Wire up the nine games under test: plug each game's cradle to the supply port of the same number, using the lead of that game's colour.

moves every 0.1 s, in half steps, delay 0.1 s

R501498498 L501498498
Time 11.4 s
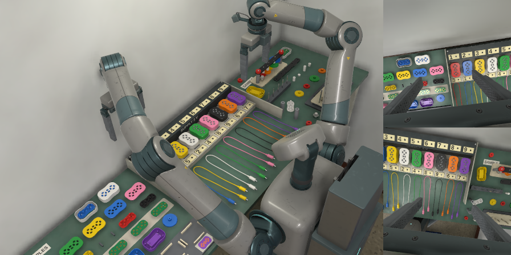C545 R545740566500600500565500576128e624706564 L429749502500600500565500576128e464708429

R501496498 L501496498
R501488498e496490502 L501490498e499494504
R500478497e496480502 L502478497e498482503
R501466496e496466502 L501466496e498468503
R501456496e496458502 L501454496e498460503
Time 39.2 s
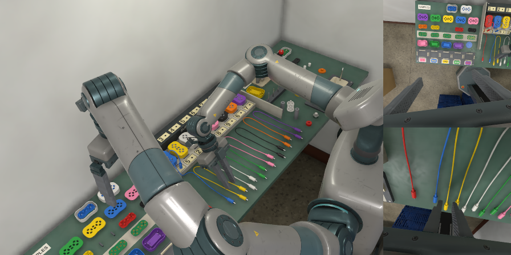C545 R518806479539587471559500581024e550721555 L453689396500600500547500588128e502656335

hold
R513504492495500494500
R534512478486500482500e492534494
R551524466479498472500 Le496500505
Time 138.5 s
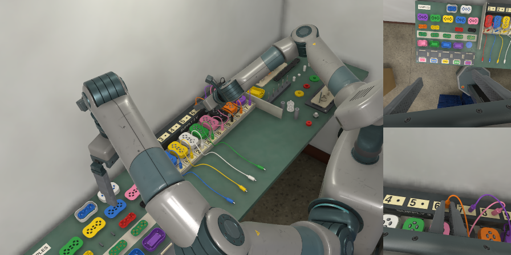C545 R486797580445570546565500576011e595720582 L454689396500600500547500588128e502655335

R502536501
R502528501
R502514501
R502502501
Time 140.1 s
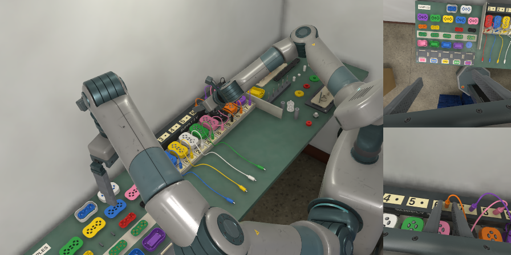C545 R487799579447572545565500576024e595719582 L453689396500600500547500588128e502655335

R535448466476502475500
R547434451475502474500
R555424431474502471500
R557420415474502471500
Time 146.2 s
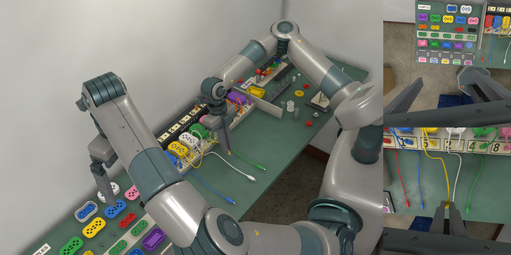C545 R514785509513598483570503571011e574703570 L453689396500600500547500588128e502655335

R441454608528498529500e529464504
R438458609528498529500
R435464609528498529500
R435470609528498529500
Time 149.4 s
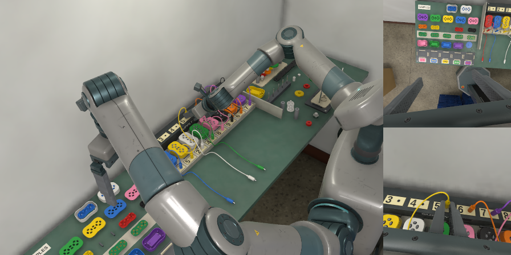C545 R476797567446570546565500576011e580717576 L454689396500600500547500588128e502655335

R501536498e488516496
R500536500
R502532501
R503512500
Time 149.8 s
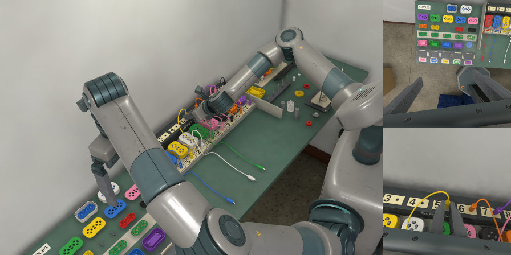C545 R475798567445569547565500576011e579719576 L454689396500600500547500588128e502655335

R503502500
R503500500
hold
hold
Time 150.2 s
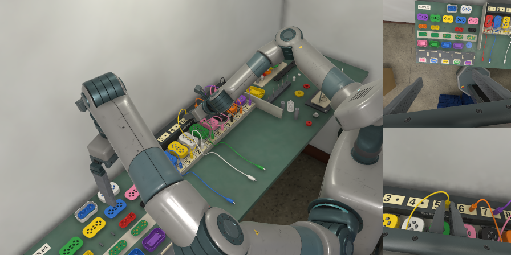C545 R475798567446570546565500576011e580718576 L453689396500600500547500588128e502656335

hold
hold
R501500498500500500513
hold
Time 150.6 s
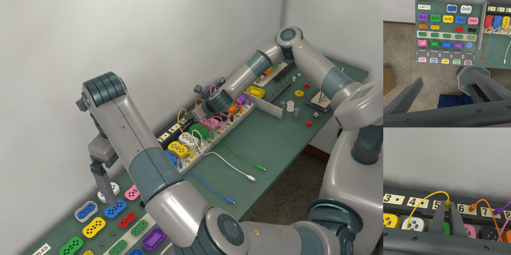C545 R475798567446570546565500576014e580718576 L453689396500600500547500588128e502655335

hold
R503496500
R504494498497500498500
R513484492491500488500
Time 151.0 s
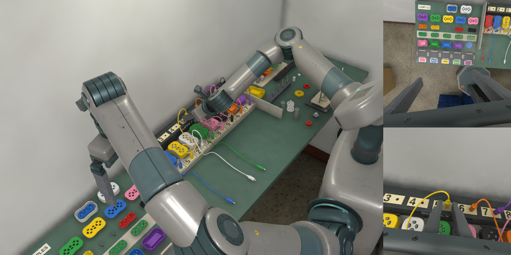C545 R476799567446571546565500576024e580717576 L453689396500600500547500588128e502655335

R523468482482498477500
R538448469477498470500
R551432456474498468500
R567424445474498468500
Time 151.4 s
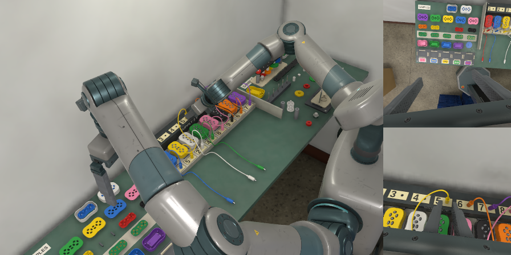C545 R481791562458583536564499577024e582709575 L453689396500600500547500588128e502655335

R577420435472498467500e520434493
R587426428474498465500
R593438423474498465500
R599462419474498465500
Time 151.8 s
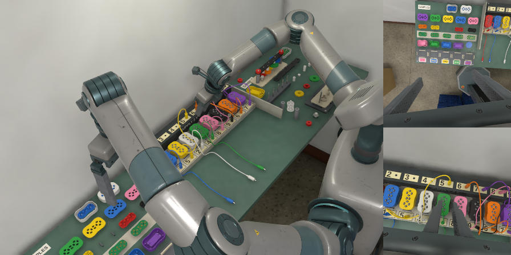C545 R495778550475594522563499578024e586698574 L453689396500600500547500588128e502655334

R601484416474498465500e508488499
R601512416474498465500e504498501
R600534417474498465500e498514503
R596556422474498465500e491530506
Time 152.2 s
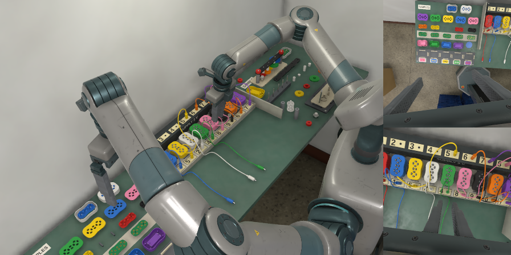C545 R512779536494600506561499579024e588697575 L453689396500600500547500588128e502655335

R593570427474498465500e482546507
R587578431474498465500e480552507
R582582434474498465500e480556507
R576582439474498465500
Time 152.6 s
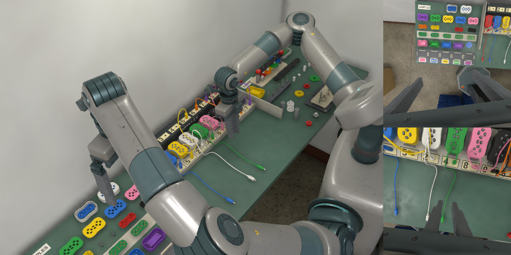C545 R527792523515598490560499580024e586705576 L453689396500600500547500588128e502655335

R565576447472498467500
R552564457472498467500
R540550467474498468500
R524528481
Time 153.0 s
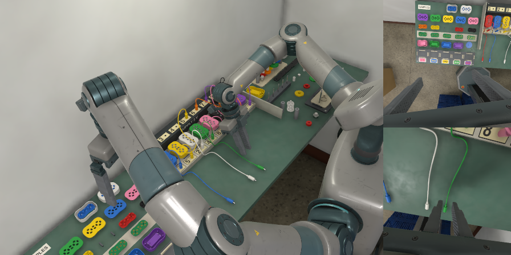C545 R537804515535590475559500581024e581716576 L453689396500600500547500588128e502655335

R512512491491500488500
R504500498497500498500
hold
hold
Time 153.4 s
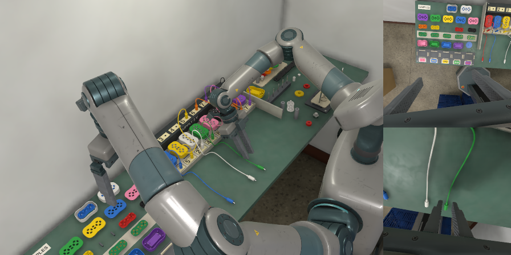C545 R538806514539588472559500581024e580719576 L453689396500600500547500588128e502655335

R524510485491500488500
R546522469484500475500e484536495
R556532462476502465500e476556492
R552534464475502466500e478560493
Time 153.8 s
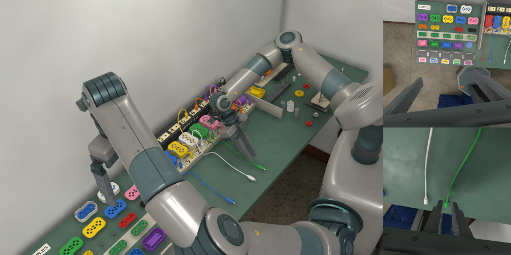C545 R543808511547582466559500581024e579722576 L453689396500600500547500588128e502655335

R540534473481502476500e485550494
R527530480e489532494
R514520491e497520498
R506512495 Le495502506
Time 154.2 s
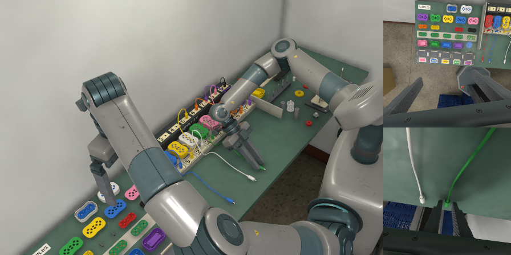C545 R549814506557571458559500580024e577730575 L453689396500600500547500588128e502655334

R503506500
hold
R502502501502500501476
hold
